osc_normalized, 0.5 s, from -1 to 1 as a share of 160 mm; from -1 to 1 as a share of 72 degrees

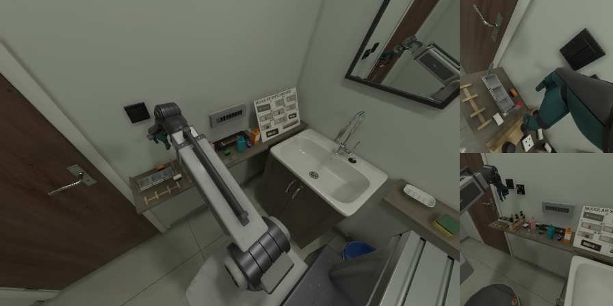R 625 48 283, 3 -3 -100, 94 33 2, 35, tips 15 11 122, 16 84 123, 6 36 87, -8 32 78, -18 32 71. Base. Camera 17 122 770, 55 -43 -72, -62 -79 0

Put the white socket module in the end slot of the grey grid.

[0.136, -0.553, -0.342, -0.022, -0.013, 0.268, 0.25, 0.000, 0.000, 0.000, 0.000, 0.000, 0.000, 0.000, 0.000, 0.000, 0.000, 0.000, 0.000, 0.000, 0.000, 0.000, 0.000, 0.000, 0.000]
